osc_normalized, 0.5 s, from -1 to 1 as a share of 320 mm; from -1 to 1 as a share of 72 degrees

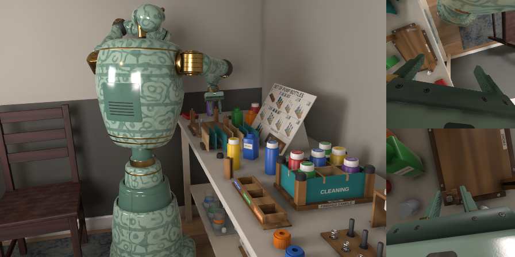R 536 -234 875, -39 -22 -90, -50 87 1, 40. L 282 -31 1118, 0 0 -100, 0 100 0, 110. Base. Camera -1344 -786 1325, 90 34 -27, 34 -94 -4

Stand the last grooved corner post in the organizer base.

[-0.008, 0.005, 0.147, 0.016, -0.031, 0.000, 0.27, 0.000, 0.000, 0.000, 0.000, 0.000, 0.000, -1.00, 0.000, 0.000, 0.000]
